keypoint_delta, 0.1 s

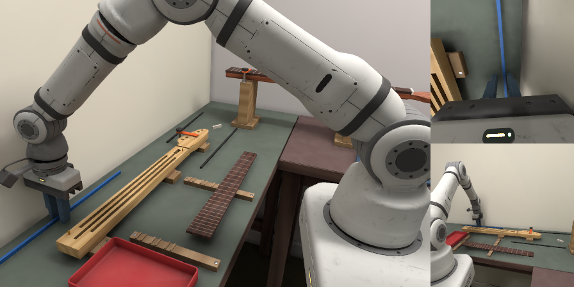R -330 448 544, -4 100 2, -93 -4 36, 20. Camera 1283, 2 43 90, 100 -4 0

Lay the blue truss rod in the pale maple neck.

R499499500508499497508502497
